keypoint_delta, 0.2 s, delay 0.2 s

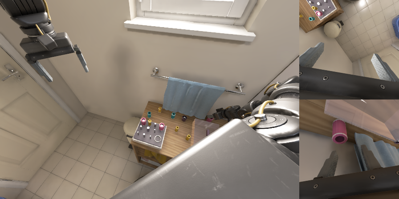R 503 759 485, -19 87 46, -93 -1 -38, 54. L -297 241 337, 0 100 0, -88 0 -47, 110. Base. Camera 867, 0 76 65, 100 0 0

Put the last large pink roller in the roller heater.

R516517509502500499501500500 L500500500 B500500500
